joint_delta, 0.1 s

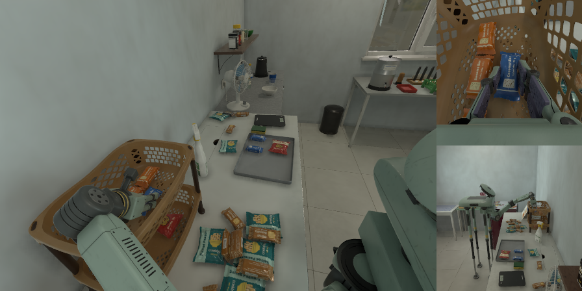R joints -50 111 69 68 42 85 60, 806 -46 1171, 15 -70 -70, -98 -4 -17, 34. Torso joints 618. Base. Camera 457 281 1627, 26 -79 -56, -96 -26 -7

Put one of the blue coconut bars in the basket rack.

R500500500500500500500514 B500500500
